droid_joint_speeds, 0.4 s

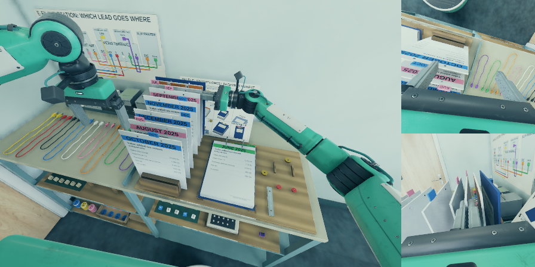R joints 64 18 -65 73 -38 38 -78, 707 113 323, 9 100 0, 100 -9 0, 4. L joints 115 69 -94 125 109 -101 57, 435 324 379, 0 0 -100, 0 100 0, 110. Torso joints 705. Base. Camera 136 14 679, 70 11 -70, 16 -99 0

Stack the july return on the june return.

[0.13, 0.12, -0.05, 0.12, 0.07, -0.02, 0.11, 1.00, 0.00, 0.00, 0.00, 0.01, 0.00, 0.00, 0.01, 0.00, 0.001, 0.000, 0.000, 0.000]
